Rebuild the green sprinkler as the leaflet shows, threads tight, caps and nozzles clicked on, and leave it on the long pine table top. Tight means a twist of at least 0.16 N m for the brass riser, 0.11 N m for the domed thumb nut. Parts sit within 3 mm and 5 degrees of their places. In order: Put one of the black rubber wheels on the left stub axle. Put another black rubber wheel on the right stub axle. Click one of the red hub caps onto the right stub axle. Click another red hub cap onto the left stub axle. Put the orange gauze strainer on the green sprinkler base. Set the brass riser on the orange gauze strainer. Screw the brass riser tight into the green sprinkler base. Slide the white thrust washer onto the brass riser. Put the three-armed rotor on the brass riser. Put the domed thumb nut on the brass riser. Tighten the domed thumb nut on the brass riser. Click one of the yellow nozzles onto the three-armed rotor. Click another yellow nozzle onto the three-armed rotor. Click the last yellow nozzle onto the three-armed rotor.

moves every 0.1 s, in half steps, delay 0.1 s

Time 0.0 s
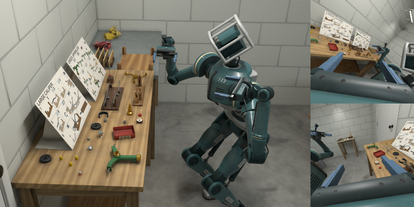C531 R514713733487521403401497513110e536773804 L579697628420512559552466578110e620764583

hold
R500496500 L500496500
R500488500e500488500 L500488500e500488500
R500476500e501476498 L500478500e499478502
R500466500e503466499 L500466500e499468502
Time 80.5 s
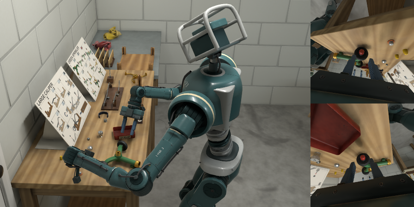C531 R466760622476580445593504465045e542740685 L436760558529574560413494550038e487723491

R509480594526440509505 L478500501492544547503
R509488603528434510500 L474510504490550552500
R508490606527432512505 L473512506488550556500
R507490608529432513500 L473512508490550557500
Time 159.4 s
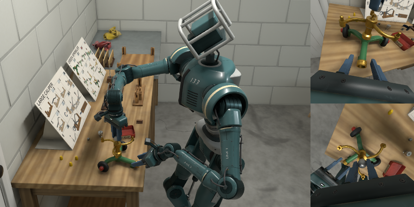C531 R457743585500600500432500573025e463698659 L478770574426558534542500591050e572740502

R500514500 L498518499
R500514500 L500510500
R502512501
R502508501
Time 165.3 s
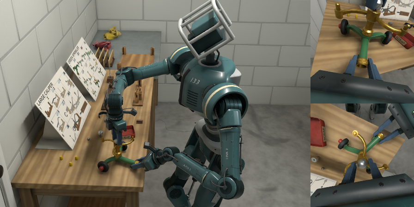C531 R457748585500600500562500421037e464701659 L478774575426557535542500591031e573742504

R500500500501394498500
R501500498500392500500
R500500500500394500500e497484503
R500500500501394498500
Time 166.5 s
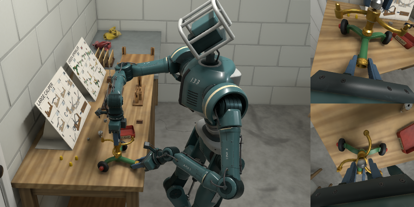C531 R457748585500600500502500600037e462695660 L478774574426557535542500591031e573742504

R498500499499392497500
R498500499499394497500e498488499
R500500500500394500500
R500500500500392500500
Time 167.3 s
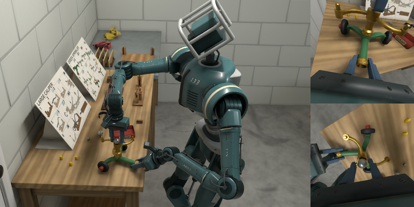C531 R457748585499600500404499528037e462693659 L478774574426557535542500591031e573742504

R500500500500500500479
hold
hold
hold
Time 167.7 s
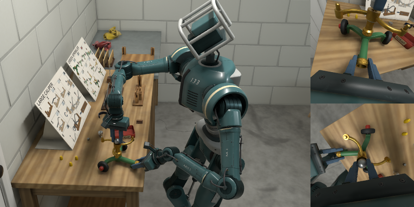C531 R457748585499600500404499528025e462693660 L478774574426557535542500591031e573742504

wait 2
R500502500500524500500
R500502500500568500500
R500502500500598500500e500500500
R500500500500606500500
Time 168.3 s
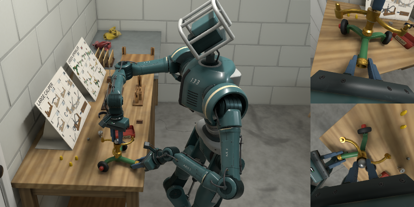C531 R457748585500600500413500550025e462693660 L478774574426557535542500591031e573742504

R500500500499608502500
R500500500501608503500
R500500500501608503500
R499500502499608502500
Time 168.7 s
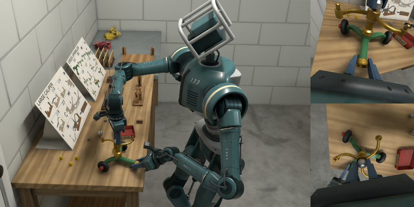C531 R457748585500600500477500597025e462694659 L478774574426557535542500591031e573742504

R499500502500606500500e500502500
R499500502502606501500
R499500502502608501500
R499500502502606501500
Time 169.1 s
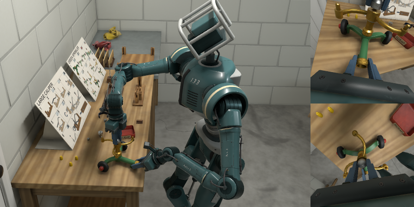C531 R457748585500600500556500583025e462696659 L478774574426557535543500590031e573742504

R499500502501606503500
R499500502501608503500
R499500502502608501500e501504498
R499500502502606501500
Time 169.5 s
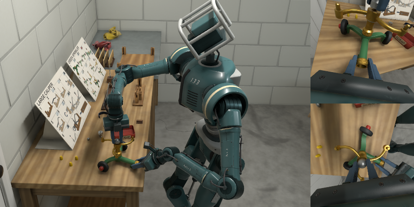C531 R457748585500600500599500515025e463699659 L478774574426557535543500590031e573742504

R499500502501606503500
R501500503501608503500
R501500503501606503500
R502498501502606501500e502506496
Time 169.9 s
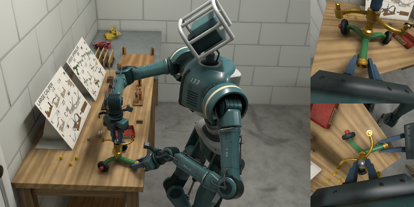C531 R457748585500600500578500438025e463701659 L478774574426557535543500590031e573742504

R502498501502608501500
R502498501502608501500
R502498501500606500500
R502498501499606502500
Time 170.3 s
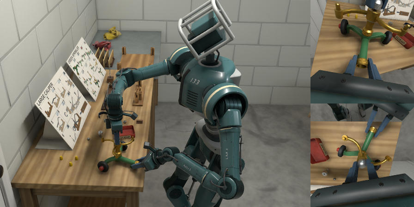C531 R457748585500600500507500400025e464703659 L478774574426557535543500590031e573742504

R502498501502608501500e503508499
R501498498500606500500
R501498498499606502500
R501498498501606503500
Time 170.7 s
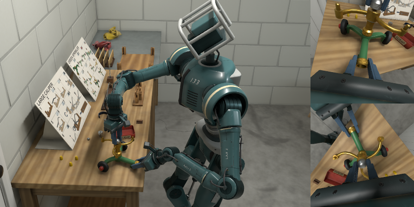C531 R457748585500600500432500427025e465706658 L478774574426557535543500590031e573742504

R501498498500582500500
R501498498500540500500
hold
hold
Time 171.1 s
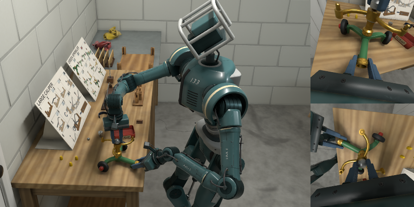C531 R457748585500600501403500476025e466710657 L478774574426557535543500590031e573742504

R501498498497498501514
R501498498499498502512
R500498500500500500500
hold
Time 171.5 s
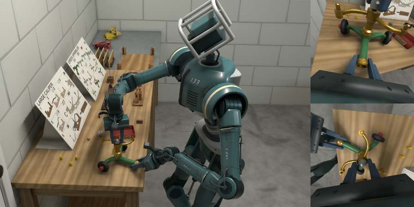C531 R457748585500600500403500476036e466710657 L478774574426557535543500590031e573742504

R499502502500492500500
R500502500500454500500e495486502
R500500500500414500500
R500500500501396498500
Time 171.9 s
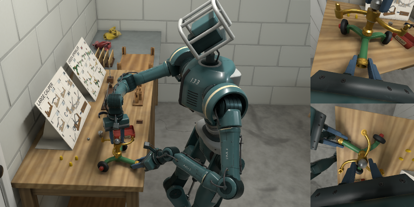C531 R457748585500600500408500462037e466708658 L478774574426557535543500590031e573742504

R500500500501392498500
R500500500501394498500
R500500500499394497500e495482507
R500500500499394497500
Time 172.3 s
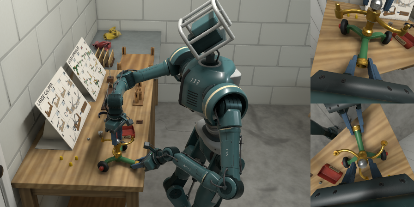C531 R457748585500600501464501407037e465705658 L478774574426557535543500590031e573742504

R499500502500394500500
R500500500500392500500
R500500500501394498500
R500500500501394498500e497484503
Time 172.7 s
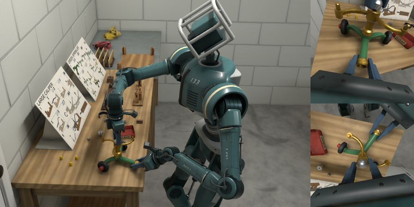C531 R457748585500600500544500410037e464702659 L478774574426557535543500590031e573742504

R498500499498392499500
R500500500498392499500
R500500500501392498500
R500500500501394498500
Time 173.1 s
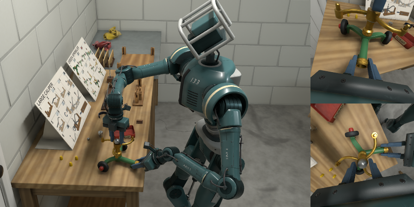C531 R457748585500600500596500471037e463699660 L478774574426557535543500590031e573742504

R500500500500392500500e497486501
R500500500500392500500
R500500500500394500500
R500500500499394497500
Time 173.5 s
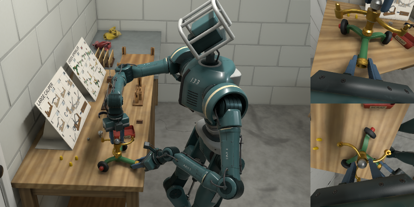C531 R457748585500600500586500551037e463697659 L478774574426557535543500591031e573742504

R500500500501392498500
R500500500500392500500e498488499
R500500500498394499500
R499500502501394498500
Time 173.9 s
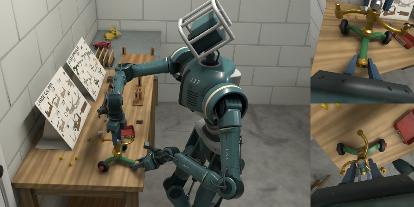C531 R457748585500600500522500598037e462695659 L478774574426557535543500591031e573742504

R500500500501392498500
R499500497498392499500e498488499
R498500499498392499500
R499500502501394498500
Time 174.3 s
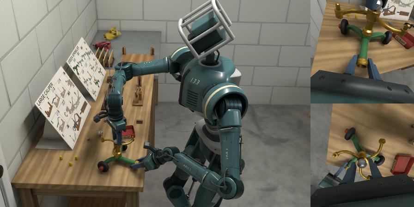C531 R457748585500600500443500582037e462694659 L478774574426557535543500591031e573742504

R500500500501402498500
R500500500500438500500
hold
R500500500
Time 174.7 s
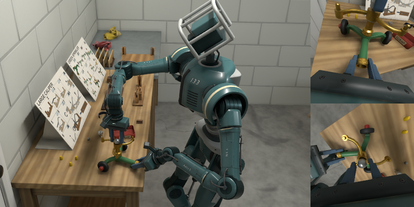C531 R457748585500600501404500529037e462693659 L478774574426557535543500591031e573742504

R500500500500500500479
hold
hold
hold
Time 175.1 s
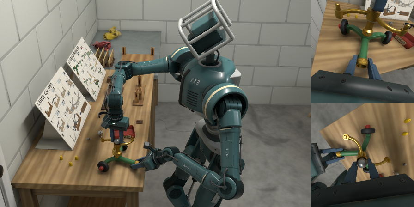C531 R457748585500600501404500527026e462693660 L478774574426557535543500591031e573742504

R500500500500508500500
R500500500500546500500
R500500500500586500500e500500500
R500500500499604502500
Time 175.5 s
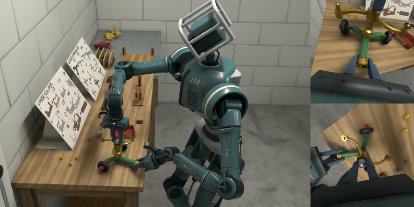C531 R457748585500600501409500542025e462693660 L478774574426557535543500591031e573742504

R500500500499606502500
R498500499499606502500
R498500499502606501500
R498500499502608501500e501502498
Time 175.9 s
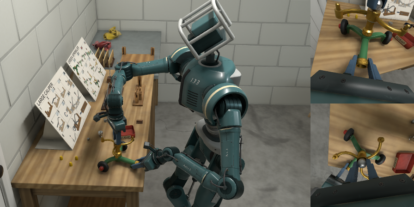C531 R457748585500600500467500595025e462695660 L478774574426557535543500591031e573742504

R499500502501608503500
R499500502501606503500
R499500502501606503500
R499498502502608501500e501504498
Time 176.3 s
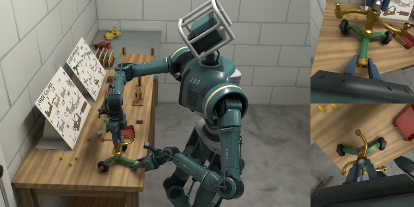C531 R457748585500600500547500588025e462696660 L478774574426557535543500590031e573742504

R499498502502608501500
R499498502501606503500
R499498502501608503500
R499498502502608501500e501504498
